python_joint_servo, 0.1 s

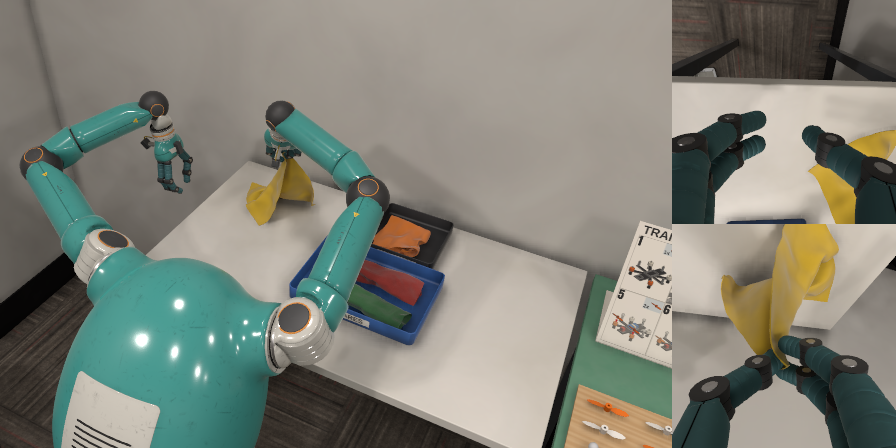R joints 139 36 -74 75 83 -77 -34, 635 97 209, 51 25 -82, -33 94 8, 0, tips 0 -7 146, 12 4 148, -12 0 146. L joints 98 95 -45 103 -71 96 35, 498 337 121, 6 -18 -98, 100 -2 6, 30, tips 0 24 146, 12 -23 147, -12 -23 147. Torso joints 318. Base. Camera -632 -590 1163, 71 29 -64, 42 -91 5
right.servo_j([2.427, 0.620, -1.292, 1.315, 1.441, -1.341, -0.600])
right.gripper.move(0.000)
right.move_thumb(0.000, -0.007, 0.146)
right.move_index(0.012, 0.004, 0.148)
right.move_middle(-0.012, 0.000, 0.146)
left.servo_j([1.703, 1.658, -0.791, 1.791, -1.234, 1.667, 0.617])
left.gripper.move(0.030)
left.move_thumb(0.000, 0.024, 0.146)
left.move_index(0.012, -0.023, 0.147)
left.move_middle(-0.012, -0.023, 0.147)
torso.move(0.318)
base.move(0.000, 0.000, 0.000)

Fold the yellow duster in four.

right.servo_j([2.462, 0.625, -1.283, 1.305, 1.494, -1.389, -0.728])
right.move_thumb(0.000, 0.020, 0.129)
right.move_index(0.012, -0.020, 0.134)
right.move_middle(-0.012, -0.019, 0.135)
left.servo_j([1.701, 1.658, -0.791, 1.792, -1.234, 1.666, 0.617])
